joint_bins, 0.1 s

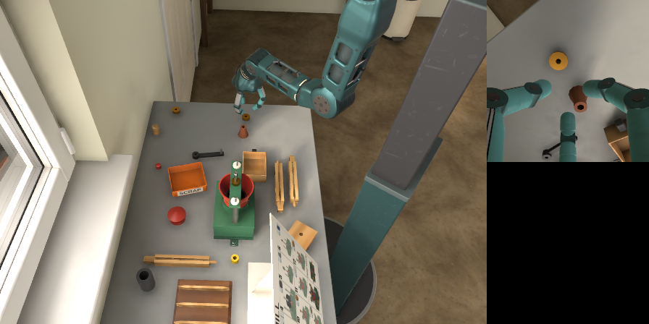R joints 10 -2 90 -14 -51 -158, 424 -82 91, 0 0 -100, -89 46 0, 40, tips 0 -29 152, 24 14 152, -24 14 152. Torso joints 830. Base. Camera -158 759 1042, 36 -52 -78, -80 -60 3

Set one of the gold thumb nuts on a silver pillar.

131 132 118 127 135 130 76 128 128 128 128 128 128 128 128 128 128 128 128 128
